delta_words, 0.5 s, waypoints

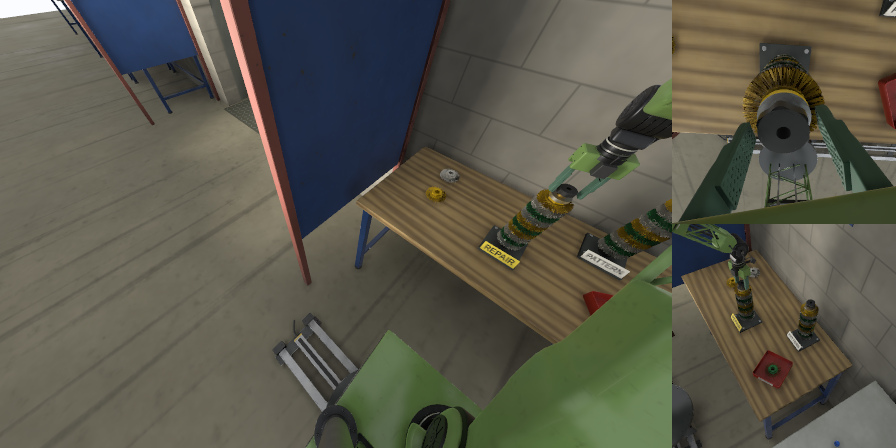R 692 487 477, 0 100 0, 90 0 -44, 62. Base. Camera 801, 0 81 59, 100 0 0

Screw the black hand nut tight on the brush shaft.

R right 1 up 36 near 1 cw 1 open 18 B500500500
